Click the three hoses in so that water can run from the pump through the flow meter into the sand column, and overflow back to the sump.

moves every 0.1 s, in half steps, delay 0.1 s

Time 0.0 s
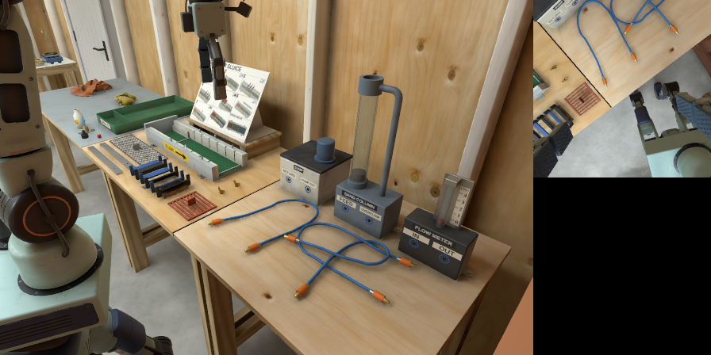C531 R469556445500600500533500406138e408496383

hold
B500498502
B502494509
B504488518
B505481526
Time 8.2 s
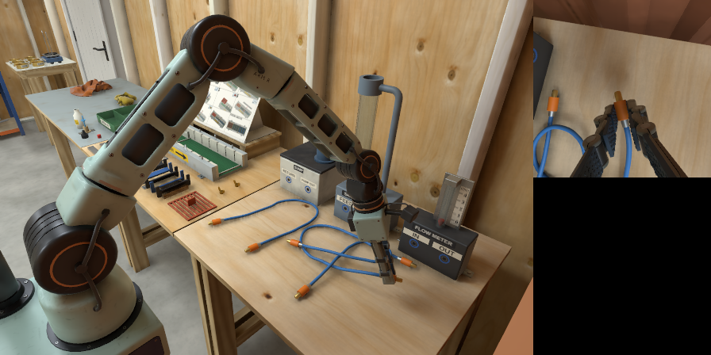C531 R569646392533594490471500404017e482524383

R534492503500464500500
R536496504502466501500
R537500502502466501500
R537502502500464500500
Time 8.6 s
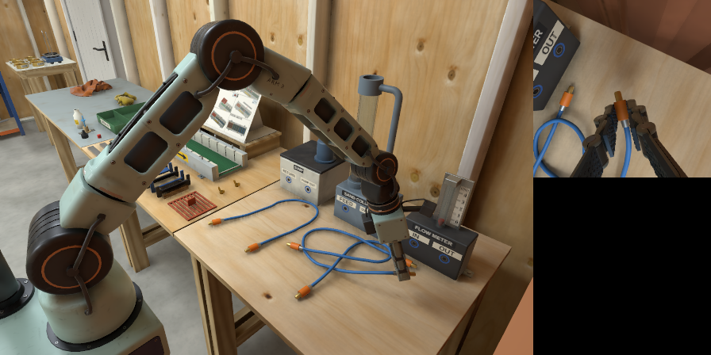C531 R577645393534594499497500400017e488525374

R536502504500464500500
R536502505502466501500
R536504505502464499500
R536504505502464499500
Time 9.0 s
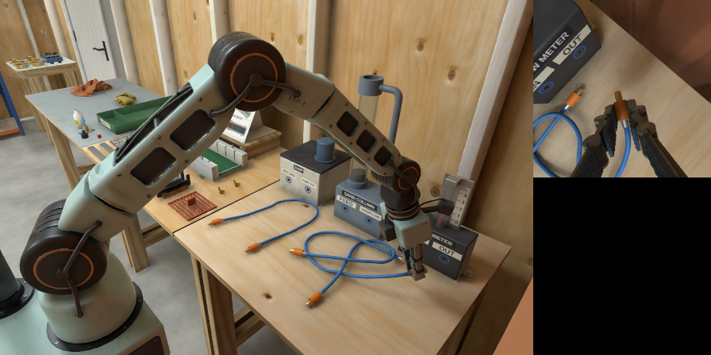C531 R585646394534594508524500403017e495529364

R535506507500464500500
R535508509500466500500
R532512513502466499500
R529512514502466499500
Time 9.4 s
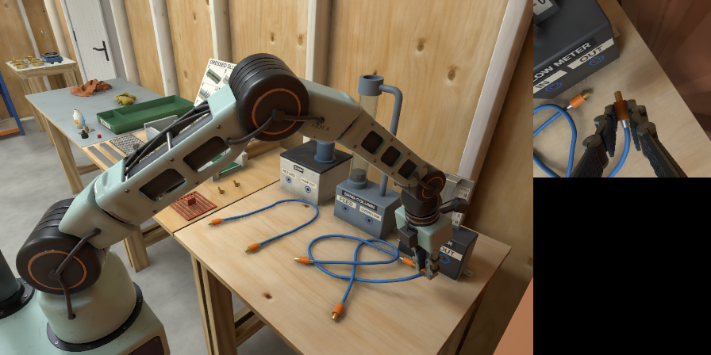C531 R593648396530594517549500413017e502536356

R525512515501470498500
R519512515500474500500
R513510514500480500500
R512508509501488498500
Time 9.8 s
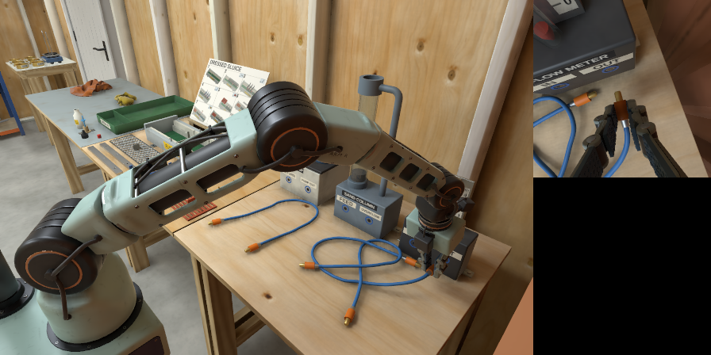C531 R597650399526594523565500424017e507544353

hold
R502502501
hold
hold
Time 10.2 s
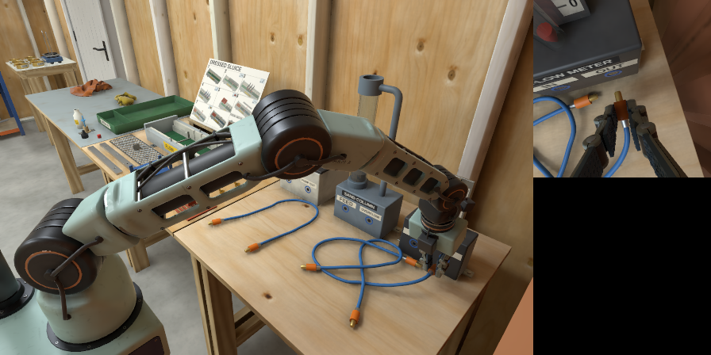C531 R598651400527593524567500426017e507545353

R512498509499498502500
R524496517
R524498517
R517498513
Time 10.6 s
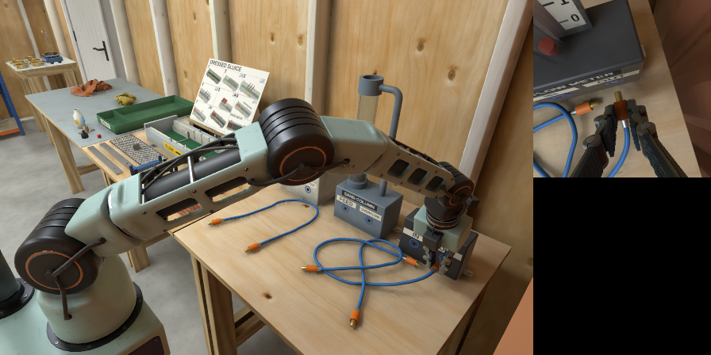C531 R602650402525594523567500426017e509550355

R513498512
R513500512
R515500512
R517498515
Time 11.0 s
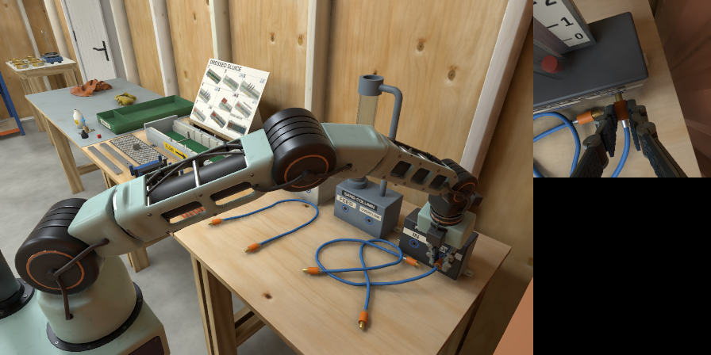C531 R604650405525594523568500426017e511554357

R521498516
R521498516
R524500519
R527500522
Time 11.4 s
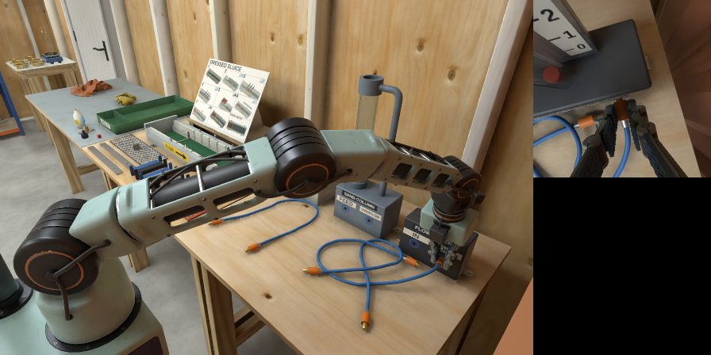C531 R606650406524594523568501426017e512559360

R523498516
R523498516
hold
hold
R514500510
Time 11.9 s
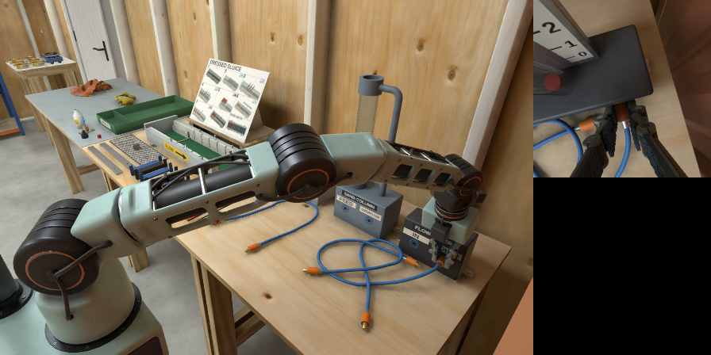C531 R606650407523595522568501426017e512560361

R506498502
R501498498
R497498495
R497498495
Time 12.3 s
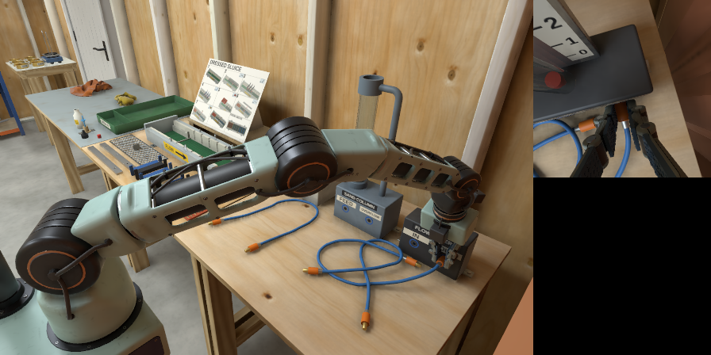C531 R606650406526594524567500426017e511556359

hold
hold
R499498498498500501515
R501498498
